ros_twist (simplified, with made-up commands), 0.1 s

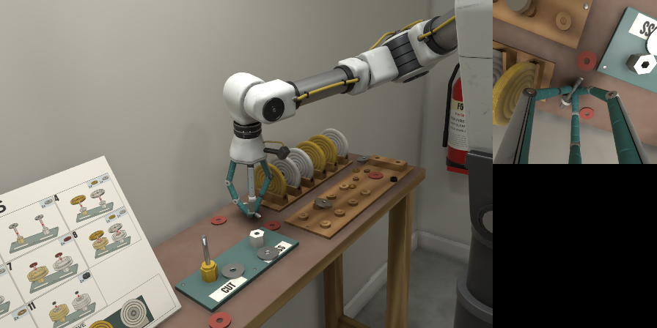R 542 19 12, 13 -1 -99, 7 100 0, 4, tips 0 -14 199, 4 4 199, -5 4 199. Base. Camera -158 565 515, 72 -57 -39, -65 -75 -10

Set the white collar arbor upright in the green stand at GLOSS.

twist: {linear: {x: 0.001, y: -0.002, z: 0.070}, angular: {x: 0.00, y: 0.00, z: 0.00}}
gripper: {position: 0.000}
thumb: {thumb_x: 0.000, thumb_y: -0.011, thumb_z: 0.014}
index: {index_x: -0.001, index_y: -0.009, index_z: 0.001}
middle: {middle_x: 0.000, middle_y: 0.000, middle_z: 0.000}
cmd_vel: {linear: {x: 0.000, y: 0.000}, angular: {z: 0.00}}
